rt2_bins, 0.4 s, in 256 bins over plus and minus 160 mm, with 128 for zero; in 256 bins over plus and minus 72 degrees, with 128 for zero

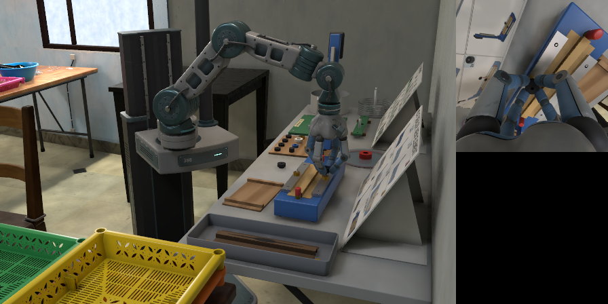R 539 260 103, 0 0 -100, -91 -42 0, 21, tips 0 -19 157, 20 0 157, 0 21 157, -20 0 157. Base. Camera 1571 -578 613, -84 43 -33, 46 89 -2

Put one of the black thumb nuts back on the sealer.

0 127 128 122 128 128 128 245 128 127 128 128 128 128 128 128 128 128 129 129 128 128 128
